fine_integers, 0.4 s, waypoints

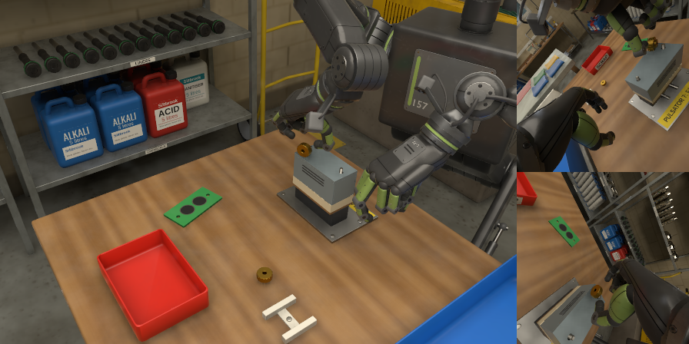R 408 -128 944, -30 -2 -95, 9 -100 -1, 25, tips 16 19 107, 16 75 108, 6 44 75, -10 40 66, -22 39 59. L 442 56 914, -1 0 -100, -83 56 1, 46, tips 15 -16 124, 24 -77 125, 6 -77 126, -10 -40 66, -21 -39 60. Base. Camera 1013 278 1416, -61 -52 -60, -65 76 0
40790,-12840,94407,30999,1400,-4738,2499,1634,1937,10664,1646,7494,10783,589,4377,7461,-997,4015,6606,-2165,3920,5913,44208,5624,91424,14702,-27726,-81,4604,1472,-1610,12426,2394,-7696,12524,622,-7734,12553,-957,-4026,6572,-2136,-3923,5975,0,0,0

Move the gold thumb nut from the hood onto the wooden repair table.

40489,-13044,92016,31001,1403,-4736,2500,1641,1926,10666,1616,7440,10753,588,4376,7402,-998,4019,6620,-2098,3901,5835,44202,5622,91427,14703,-27728,-79,4632,1483,-1591,12423,2386,-7734,12581,625,-7762,12508,-966,-4003,6546,-2124,-3934,5943,-4,10,0
